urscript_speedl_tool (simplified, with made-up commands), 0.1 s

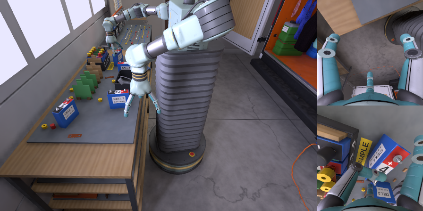R -406 612 1490, 0 100 0, 98 0 -20, 140, tips 0 29 105, 89 51 135, -89 51 135. L -71 494 587, 0 100 0, -17 0 99, 142, tips 0 82 147, 71 -41 147, -71 -41 147. Base. Camera 729, 1 64 77, 100 -1 0

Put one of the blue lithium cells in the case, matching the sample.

right: speedl(in_tool([0.000, 0.000, 0.000, 0.00, 0.00, 0.00]), a=5)
right: rq_move(19)
right: set_thumb([0.000, 0.000, 0.000])
right: set_index([-0.107, -0.054, 0.076])
right: set_middle([0.107, -0.054, 0.076])
left: speedl(in_tool([0.000, 0.000, 0.000, 0.00, 0.00, 0.00]), a=5)
left: rq_move(0)
left: set_thumb([0.000, 0.000, 0.000])
left: set_index([0.000, 0.000, 0.000])
left: set_middle([0.000, 0.000, 0.000])
set_base([0.000, 0.000, 0.00])
